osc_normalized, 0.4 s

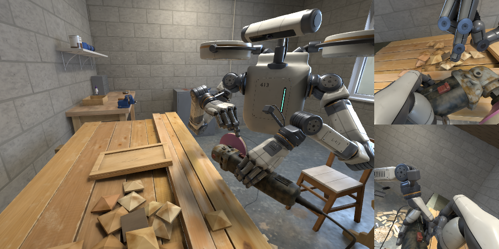R 399 -51 1112, 19 53 -82, 55 63 54, 0, tips 21 44 80, 18 46 124, 6 43 74, -10 40 66, -22 39 60. L 414 -7 999, -16 -41 -90, -93 37 0, 59, tips 15 -7 125, 20 -82 125, 3 -82 125, -13 -80 121, -28 -95 107. Camera 926 92 1317, -81 -50 -31, -53 85 0

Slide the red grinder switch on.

[0.000, 0.000, 0.000, 0.000, 0.000, 0.000, 1.00, 0.000, 0.000, 0.000, 0.000, 0.000, 0.000, 0.000, 0.000, 0.000, 0.000, 0.000, 0.000, 0.000, 0.000, 0.000, 0.000, 0.000, 0.000, 0.000, 0.000, 0.000, 0.07, 0.000, 0.000, 0.000, 0.000, 0.000, 0.000, 0.000, 0.000, 0.000, 0.000, 0.000, 0.000, 0.000, 0.000, 0.000]
